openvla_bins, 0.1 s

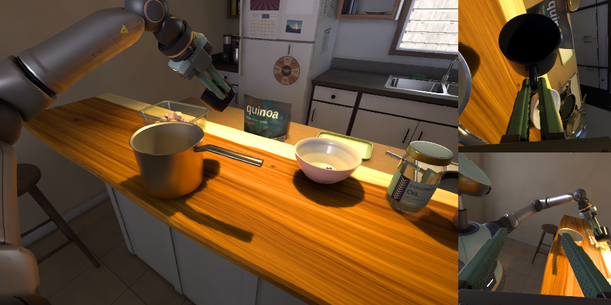R 263 -30 63, -95 -9 30, 30 -55 78, 80. L -16 -145 552, 50 38 78, 58 -81 2, 9. Camera 1447, 0 -85 -52

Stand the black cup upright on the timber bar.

128 128 128 128 128 128 255 135 128 137 132 123 142 0
